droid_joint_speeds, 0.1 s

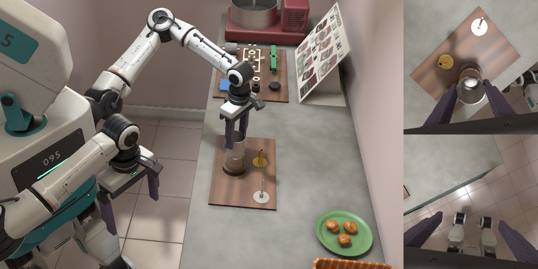R joints 111 1 -79 85 -69 102 -92, 368 61 266, 0 0 -100, 0 -100 0, 128. L joints 18 117 -30 103 113 -76 -1, 319 547 141, 0 0 -100, 0 -100 0, 59. Torso joints 313. Base. Camera 941 -350 1122, -49 57 -66, 76 65 0

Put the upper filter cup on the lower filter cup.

[0.00, 0.00, 0.00, 0.00, 0.00, 0.00, 0.00, 0.00, -0.01, -0.02, -0.04, 0.01, -0.03, 0.04, 0.01, 0.63, 0.000, 0.000, 0.000, 0.00]
